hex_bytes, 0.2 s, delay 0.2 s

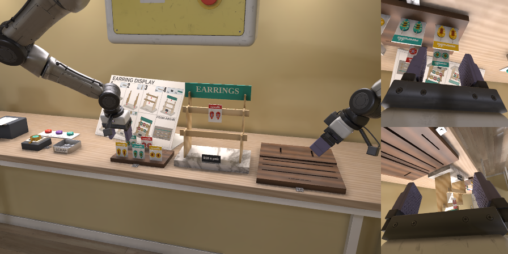R 398 353 875, -44 82 37, -64 0 -77, 94. L -265 419 1125, 8 94 33, -97 -1 25, 59. Base. Camera 508, 0 32 95, 100 0 0

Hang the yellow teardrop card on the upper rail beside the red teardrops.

8008008008008008000058097FD8308008008005EA800800800
